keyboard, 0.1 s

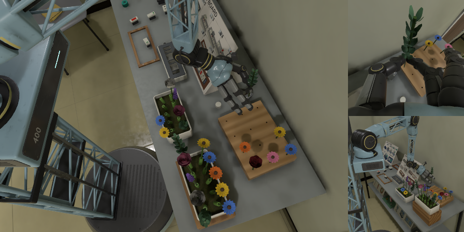R 142 897 528, 78 58 -26, -27 -6 -96, 0, tips 0 -13 176, 30 103 173, 0 10 178, -30 100 174. Camera 1094, -14 90 42, 99 16 0

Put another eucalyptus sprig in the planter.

> a19 r13 w9 k1 e1 l1
